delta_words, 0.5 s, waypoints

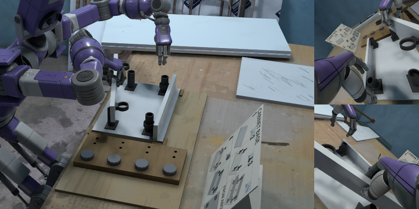R -122 983 1648, 7 100 0, 100 -7 5, 12, tips 15 33 124, 24 60 125, 6 60 126, -10 43 56. L 57 980 1869, 0 100 -1, -19 1 98, 68, tips 15 -5 124, 24 -88 125, 7 -88 125, -10 -40 66. Base. Camera 1941, 3 55 84, 100 -5 0

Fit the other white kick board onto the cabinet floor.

R left 15 down 6 away 76 tipnear 1 cw 14 tipright 6 close 12t502521492i499491496m499489495r500500500 L left 1 up 2 away 9 cw 3 close 1t500500500i500500500m500500500r500500500 B500500500
